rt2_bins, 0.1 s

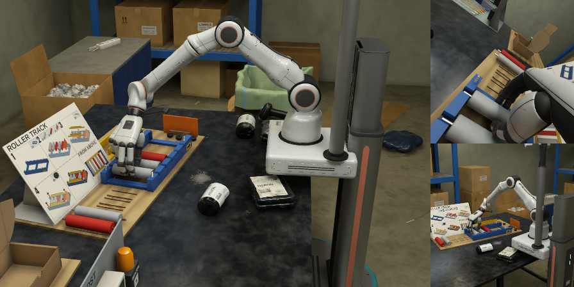R 680 184 65, 0 7 -100, 18 98 7, 37, tips 21 38 176, 34 96 178, 9 96 178, -15 61 79, -31 60 72. Base. Camera 150 1877 977, 12 -90 -42, -99 -13 0

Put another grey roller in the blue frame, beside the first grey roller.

0 128 128 131 128 128 128 185 128 128 128 128 128 128 128 128 128 128 128 128 128 128 128 128 128 128
